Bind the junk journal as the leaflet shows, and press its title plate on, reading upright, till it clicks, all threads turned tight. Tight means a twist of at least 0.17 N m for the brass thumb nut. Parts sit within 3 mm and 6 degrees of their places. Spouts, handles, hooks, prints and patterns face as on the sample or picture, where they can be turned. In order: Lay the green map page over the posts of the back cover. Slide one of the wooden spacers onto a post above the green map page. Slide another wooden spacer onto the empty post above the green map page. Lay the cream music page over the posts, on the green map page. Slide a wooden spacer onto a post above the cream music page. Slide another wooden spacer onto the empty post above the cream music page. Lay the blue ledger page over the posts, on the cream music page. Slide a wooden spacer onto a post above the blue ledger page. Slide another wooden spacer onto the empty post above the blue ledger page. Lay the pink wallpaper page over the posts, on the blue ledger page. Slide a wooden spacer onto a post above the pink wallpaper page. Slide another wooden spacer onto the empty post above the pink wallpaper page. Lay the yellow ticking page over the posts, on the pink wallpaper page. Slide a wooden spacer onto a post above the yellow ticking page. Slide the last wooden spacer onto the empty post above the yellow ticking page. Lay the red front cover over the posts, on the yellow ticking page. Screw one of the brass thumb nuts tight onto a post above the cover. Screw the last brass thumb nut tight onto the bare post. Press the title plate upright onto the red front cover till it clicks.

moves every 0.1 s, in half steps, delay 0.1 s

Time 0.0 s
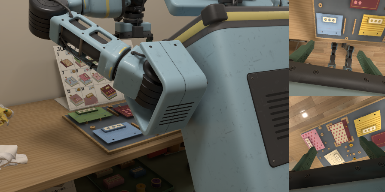C519 R576566564500600500412500453110e651528556 L492564513501600501588499547110e439523457

hold
B500499500
B501496501
B501493502
B502489503
B503485503
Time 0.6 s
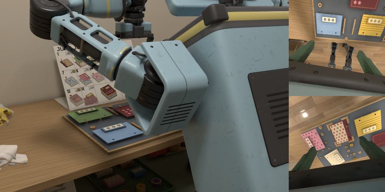C519 R577566565501600500412500452110e653528558 L493564513501600501588499547110e441523458

B504482504
B504479505
B504476506
B505473506
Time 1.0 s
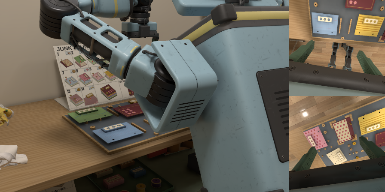C519 R582566571501600500413500451110e658528565 L499564518501600501588499548110e448523462

B506471506
B506469507
B507466508
B507465509
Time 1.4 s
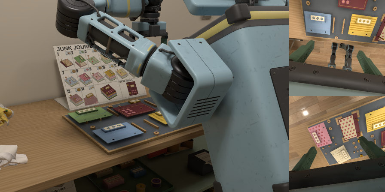C519 R589566580501600500414500449110e666528576 L507564525501600501587499550110e458523468

B507464509
B507463508
B507462508
B508461509
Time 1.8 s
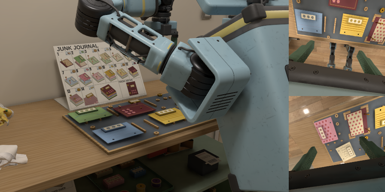C519 R597566589500600500415500447110e673528585 L517564532501600501585499552110e467523474

B508462509
B507462509
B507463509
B507464509
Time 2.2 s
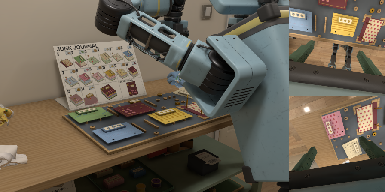C519 R608566602500600500417500445110e684528602 L529564543501600501584499555110e483523484

B507466508
B507467507
B506469507
B505472507
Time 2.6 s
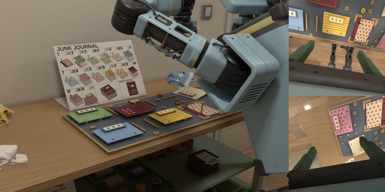C519 R615566613500600500418500443110e692528615 L538564552501600501582499557110e493523491

B505475506
B504478505
B504481504
B503483504
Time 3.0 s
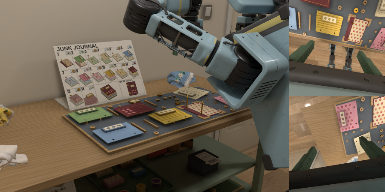C519 R621566620500600500419500441110e697528623 L545564558501600501581499558110e500523497

B502487503
B502491502
B501494501
hold
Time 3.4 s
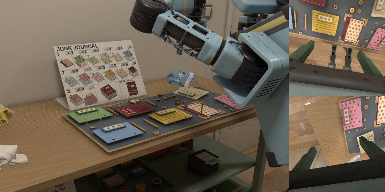C519 R624566624500600500420500441110e699528627 L548564561500600501581499559110e503523499

hold
hold
hold
hold
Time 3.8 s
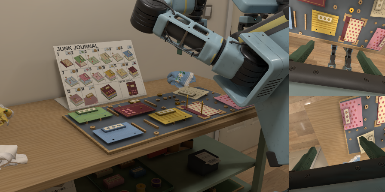C519 R624566624500600500420500441110e699528627 L548564561501600501581499559110e503523499

hold
hold
hold
L488506500500500500460
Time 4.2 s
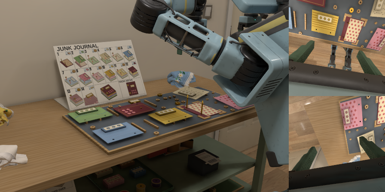C519 R624566624500600500420500441110e699528627 L548564561501600501581499559110e503523499

L474514498500498500460
L451526497500490500460
L433534498500482500460
L426538497500472500472
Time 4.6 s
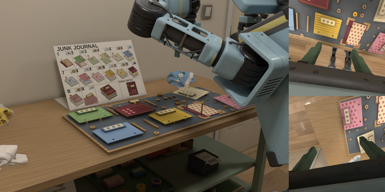C519 R624566624500600500420500441110e700528627 L538569561501600501576499565060e500528494

L423540496500466500500e484524463
L423540496500464500500
L425538495500464500500
L426538497500464500500
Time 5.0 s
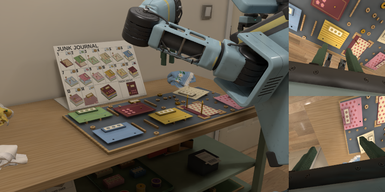C519 R624566624500600500420500441110e700528627 L521578560501600501557499582046e497534487

L426538497501464502500
L426538497501464502500
L425540495500462500500
L425540495500462500500e496514489
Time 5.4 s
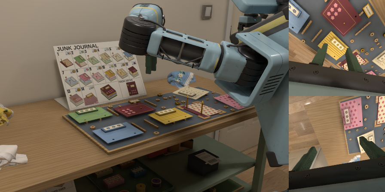C519 R624566624500600500420500441110e699528627 L507585560501600501535499594046e495538483

L424538498500464500500
L424536498501464502500
L426538497500464500500
L425540495500464500500
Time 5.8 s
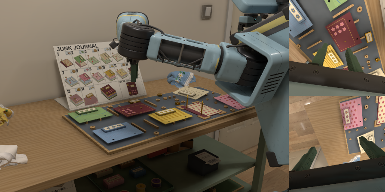C519 R624566624500600500420500441110e699528627 L490594559501600501507499600046e494542481

L426540497501464502500
L426538497499464503500
L426538497498464501500
L426538497500464500500e503510521
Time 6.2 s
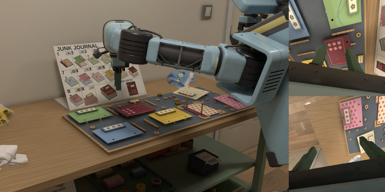C519 R624566624500600500420500441110e699528627 L471604558501600501476499597046e494547484

L424538498501464502500
L424538498501464502500
L426542497500464500500
L426542497500470500500
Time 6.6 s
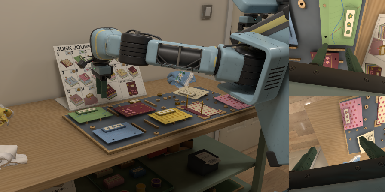C519 R624566624500600500420500441110e699528627 L454612557501600501450500587046e494551491

L430542497501478502500
L452536499501488502500
L473524501
L489512501
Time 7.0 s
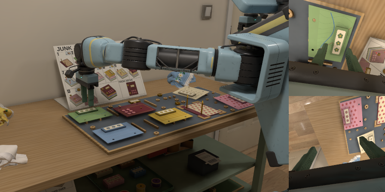C519 R624566624500600500420500441110e699528627 L443620557501600501441499581046e496557500

hold
hold
hold
L499508498
L499518498500498500500
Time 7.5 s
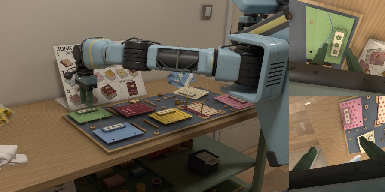C519 R624566624500600500420500441110e699528627 L443621557500600502441499581046e496557501

L500526500
L501528502
L500522500
L500514500
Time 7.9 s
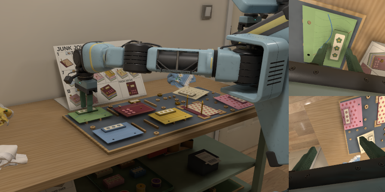C519 R624566624500600500420500441110e700528627 L443626557500600501440499580046e496560502

hold
L500502500
L500500500501500502482
hold
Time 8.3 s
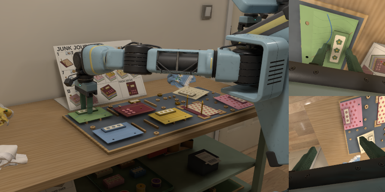C519 R624566624500600500420500441110e700528627 L443627557500600502440499580046e496561501

hold
hold
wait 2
L507490501
L521482505500502500500
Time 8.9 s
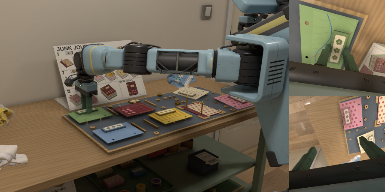C519 R624566624500600500420500441110e700528627 L443627557500600502440498580033e496560500

L546478509499506498500
L574478514499512498500
L591480517500524500500
L596482518500532500500e495474466
